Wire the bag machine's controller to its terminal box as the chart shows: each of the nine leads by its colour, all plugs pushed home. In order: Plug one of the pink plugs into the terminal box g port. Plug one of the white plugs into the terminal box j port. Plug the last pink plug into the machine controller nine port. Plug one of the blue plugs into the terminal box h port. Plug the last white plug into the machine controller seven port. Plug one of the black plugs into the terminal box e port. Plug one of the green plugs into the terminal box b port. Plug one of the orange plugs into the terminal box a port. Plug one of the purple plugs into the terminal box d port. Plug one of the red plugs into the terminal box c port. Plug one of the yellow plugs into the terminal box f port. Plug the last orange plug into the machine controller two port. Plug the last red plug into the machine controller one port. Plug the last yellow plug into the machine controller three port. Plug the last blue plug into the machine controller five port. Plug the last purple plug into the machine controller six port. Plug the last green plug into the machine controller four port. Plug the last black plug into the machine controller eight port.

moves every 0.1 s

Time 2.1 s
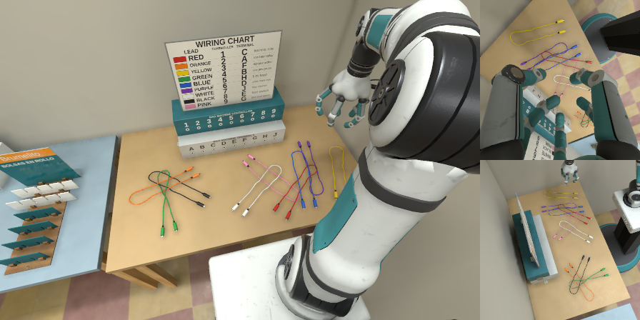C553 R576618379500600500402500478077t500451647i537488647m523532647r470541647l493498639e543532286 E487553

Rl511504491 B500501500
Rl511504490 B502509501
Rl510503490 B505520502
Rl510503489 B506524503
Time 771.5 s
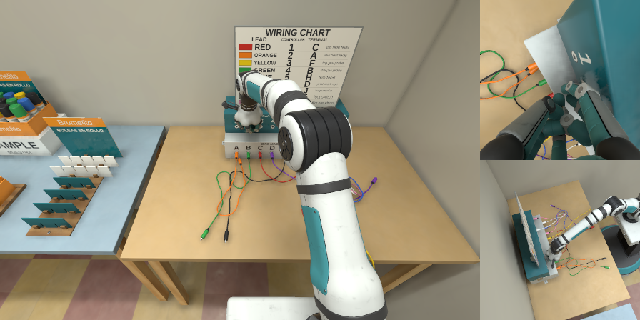C545 R509645433503597523598493519021t500524606i516495648m512516648r505490626l523509579e531562321 E500545

Ri506498500m502503499
Rt500504494i506498500
Ri503499499m500500498
hold
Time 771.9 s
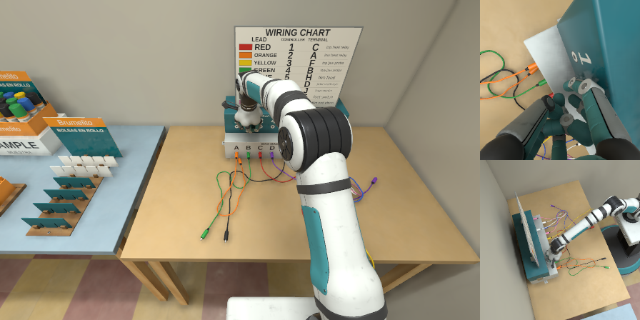C545 R509645433503597523598493519023t500524608i522493648m514518647r505490626l523509579e531562321 E500545

hold
Ri500500499
Rr507494488
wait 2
R500499487r507493488
R500499473
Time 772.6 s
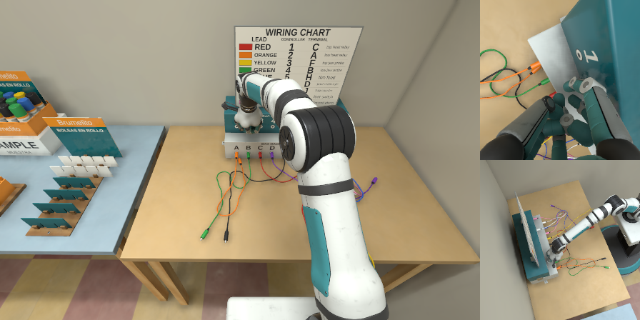C545 R509645429503597523598493519023t500525607i521493646m514518646r505490626l523509579e531560319 E500545

R499498460500499500500
R499500454
R500505453499499500500
R501510453499499500500
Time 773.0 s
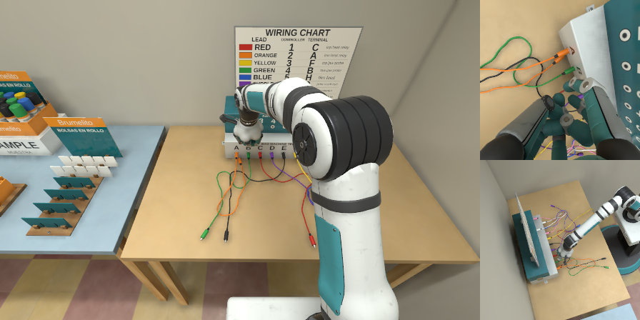C545 R508647410502597523598493520023t500524608i521493646m514518646r505490625l523509579e532549306 E500545

R501515454499499500500
R500517455499499501500
R500519456
R501520457499499500500
